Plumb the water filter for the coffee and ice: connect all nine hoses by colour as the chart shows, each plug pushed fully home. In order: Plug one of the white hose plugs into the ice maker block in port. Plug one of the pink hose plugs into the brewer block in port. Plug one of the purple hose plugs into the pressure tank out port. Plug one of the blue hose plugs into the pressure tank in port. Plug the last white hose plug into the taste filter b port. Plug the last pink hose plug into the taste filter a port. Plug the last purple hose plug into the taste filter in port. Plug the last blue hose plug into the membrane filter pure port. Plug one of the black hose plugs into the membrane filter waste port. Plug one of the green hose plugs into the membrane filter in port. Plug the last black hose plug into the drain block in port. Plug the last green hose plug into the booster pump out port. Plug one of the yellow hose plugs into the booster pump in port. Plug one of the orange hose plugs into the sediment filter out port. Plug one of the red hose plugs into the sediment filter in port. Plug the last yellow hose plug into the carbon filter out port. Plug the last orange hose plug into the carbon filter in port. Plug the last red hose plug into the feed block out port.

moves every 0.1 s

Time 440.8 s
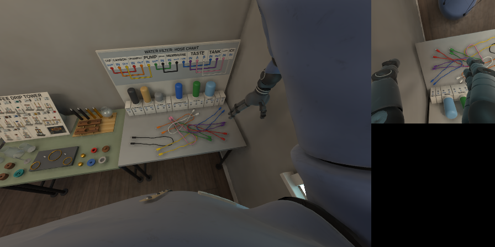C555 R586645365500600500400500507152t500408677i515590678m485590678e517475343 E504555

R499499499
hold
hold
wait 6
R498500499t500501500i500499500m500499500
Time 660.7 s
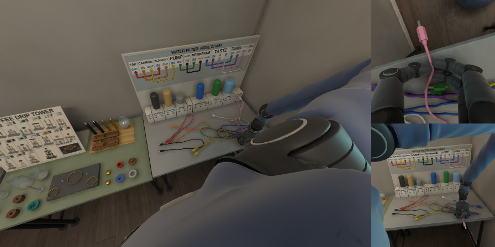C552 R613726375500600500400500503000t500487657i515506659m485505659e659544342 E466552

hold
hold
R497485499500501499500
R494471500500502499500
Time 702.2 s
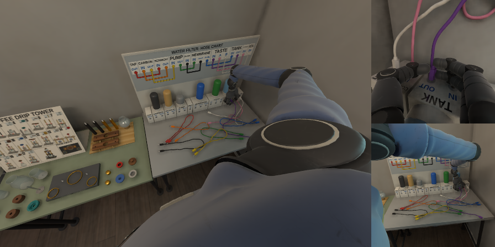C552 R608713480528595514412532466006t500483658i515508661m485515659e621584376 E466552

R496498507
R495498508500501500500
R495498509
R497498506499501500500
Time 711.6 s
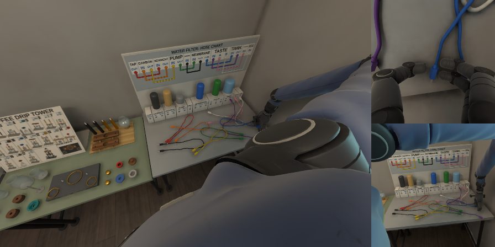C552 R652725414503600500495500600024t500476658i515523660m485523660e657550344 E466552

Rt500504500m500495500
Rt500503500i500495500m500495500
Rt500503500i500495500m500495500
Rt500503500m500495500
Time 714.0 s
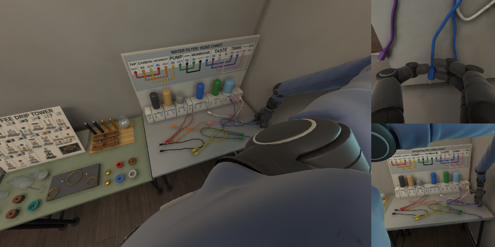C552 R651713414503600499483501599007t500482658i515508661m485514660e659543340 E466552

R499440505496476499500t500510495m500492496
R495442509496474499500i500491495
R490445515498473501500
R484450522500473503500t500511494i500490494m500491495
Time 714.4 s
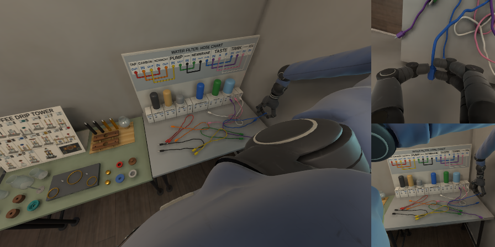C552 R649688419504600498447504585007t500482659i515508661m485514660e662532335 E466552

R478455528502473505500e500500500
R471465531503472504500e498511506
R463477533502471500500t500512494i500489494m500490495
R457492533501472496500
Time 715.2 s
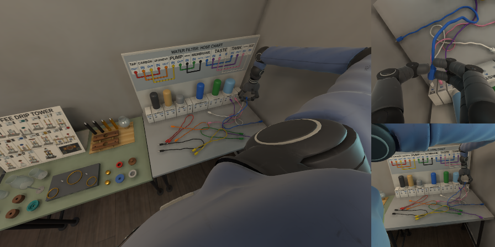C552 R617678447512599503402511515006t500483658i515508661m485514660e652554352 E466552

R464540518497473487500t500515491i500487492m500487493
R471547516497474488500e464546530
R476548518499477491500e468539523
R480543524501482494500
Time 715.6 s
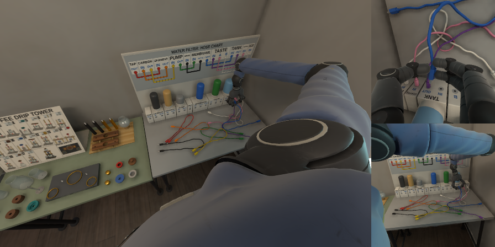C552 R604697456525597506406526476006t500483658i515508661m485514660e637575364 E466552

R483538530502488496500
R486529532502494497500
R490520526502498498500
R494510515
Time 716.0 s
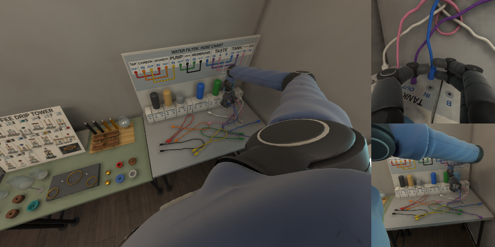C552 R598712469528595510411530465006t500483658i515508661m485514660e624587372 E466552

R498502505502500499500
hold
R500498498
hold
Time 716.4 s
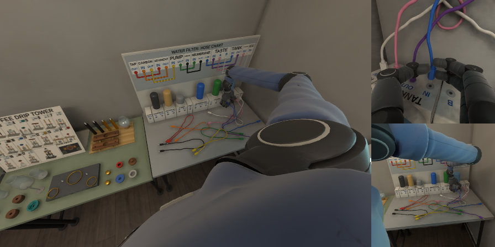C552 R597712471529595511411531466006t500483658i515508661m485514660e623588373 E466552

hold
R500499499
hold
R501498498
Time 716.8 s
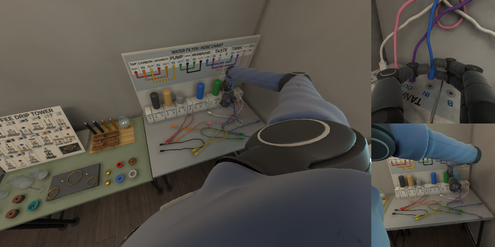C552 R597713471529595511411531466006t500483658i515508661m485514660e623588373 E466552

hold
hold
hold
R499498500
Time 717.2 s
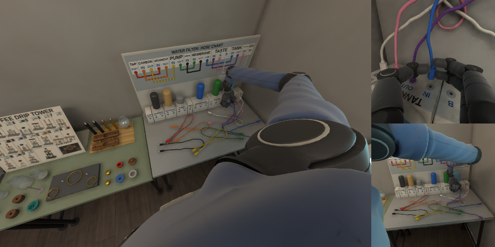C552 R598713471529595511411531466006t500483658i515508661m485514660e623588373 E466552

R499498502500498500500
R498498503
R498497503501499501500
R498498504
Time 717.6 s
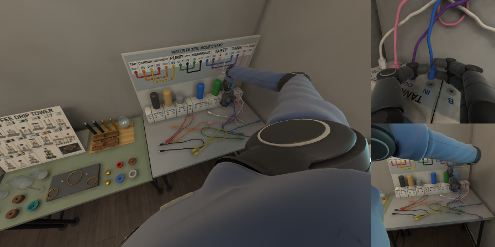C552 R597713472528595512412531464006t500483658i515508661m485514660e622588373 E466552

R498498504
R497498504
R498498504
R498498504
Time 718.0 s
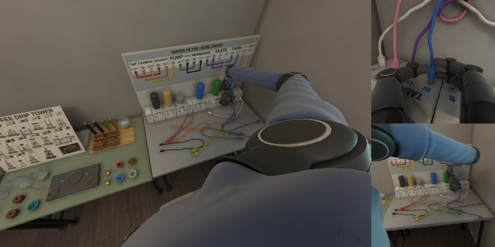C552 R596713475528595512412531464006t500483658i515508661m485514660e621589374 E466552

R497497505500501500500
R497498506499502499500
R497498506
R496497507501501500500
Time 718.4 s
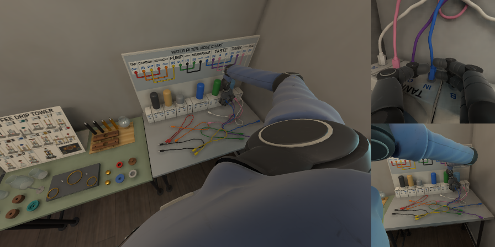C552 R596713477529595511412531465006t500483658i515508661m485514660e618590376 E466552

R496498508502501501500
R497498508502501501500
hold
R497498505
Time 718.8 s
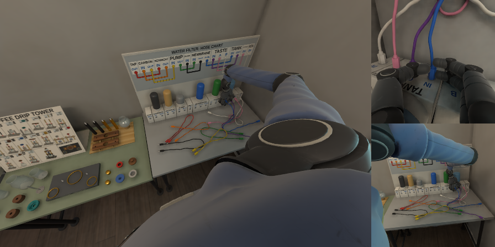C552 R595713478529595513411531466006t500483658i515508661m485514660e618591376 E466552

hold
hold
R499498501t500514493i500488493m500488494
R500498497t500507496i500497496m500495497
R500497496t500497499i500509498m500504499
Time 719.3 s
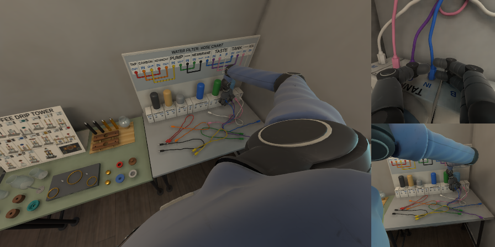C552 R596713477528595513411531466007t500482658i515509661m485515660e619590375 E466552

Rt500493501i500512499m500509500
Rt500492501i500514499m500509500
Rt500493501i500510500
Rt500497500i500505500m500502500
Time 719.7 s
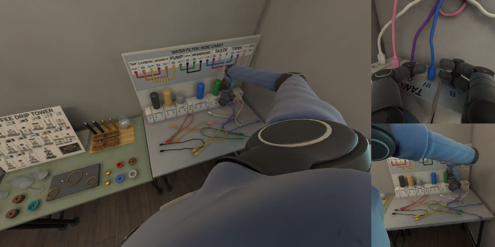C552 R595712476528595513411531466027t500474659i515523660m485524660e619590375 E466552

R500495497t500500499
R499486491t500501500
R498476482
R502472466500498501500
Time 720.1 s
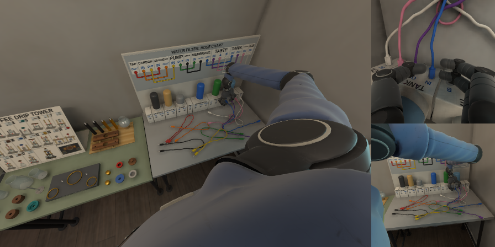C552 R595706471528595514411531466027t500475659i515524660m485523660e624586372 E466552

R502475455499496503500
R482483462497491506500
R457492476495486508500
R444499487494484508500
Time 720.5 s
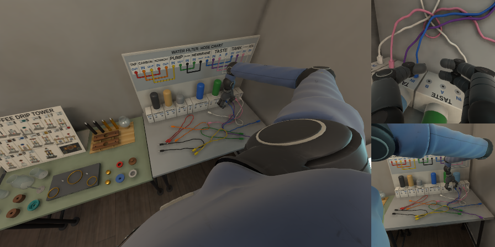C552 R583700458518598514416522451026t500475659i515524660m485523660e634579367 E466552

R440501491494484508500e484511511
R441502492494485508500e482511512
R447505492494485508500
R462522493494486507500
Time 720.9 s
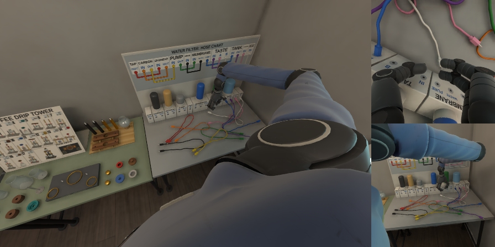C552 R561702454505600508426509433026t500475659i515524660m485523660e628583371 E466552

R481538496494488506500
R493538498496492505500
R499526499
R500512498500500501500
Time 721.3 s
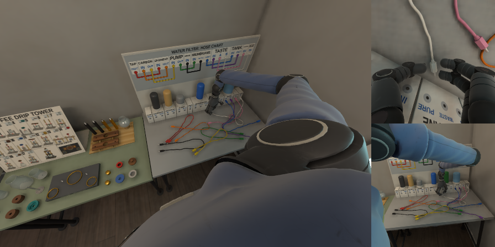C552 R556718453498600502435500424026t500475659i515524660m485523660e622591372 E466552

hold
R500497499
R500498499
hold
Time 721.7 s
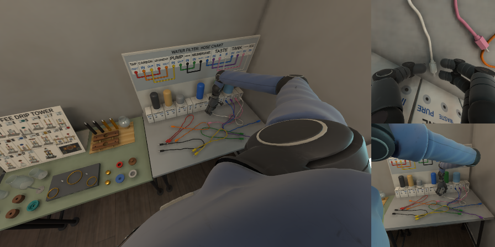C552 R556718454498600502434500425026t500475659i515524660m485523660e622591373 E466552

R500501499500499500500
R499503499
R499503499500499500500
R500503499
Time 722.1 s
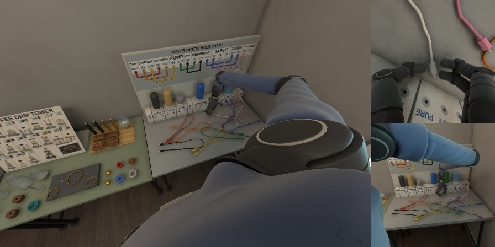C552 R555720454498600502435500424026t500475659i515524660m485523660e621592373 E466552

R499504499500499501500
R499504499
R499503499500499500500
R499503499
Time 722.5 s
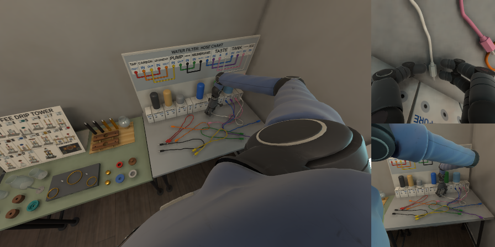C552 R555722454497600501437499423026t500475659i515524660m485523660e620594373 E466552

R499504499
R500504499
R500504499
R500503498
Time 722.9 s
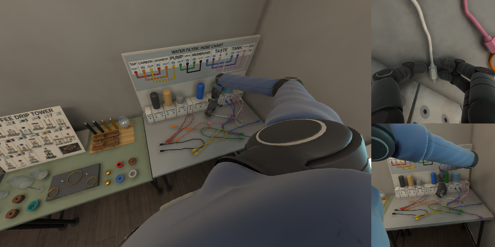C552 R555725454497600501437499423026t500475659i515524660m485523660e619595373 E466552

R500503498
R500504499
R500498498i500499501
R500497498t500500501
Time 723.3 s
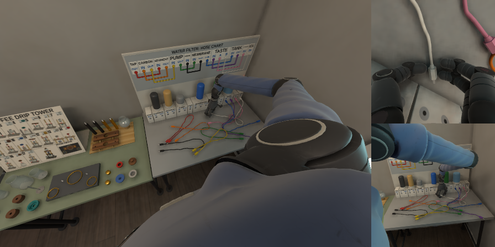C552 R555725454497600501437499423026t500475658i515524659m485523660e619595373 E466552

hold
hold
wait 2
Rt500505500i500495500m500495500
R501500499
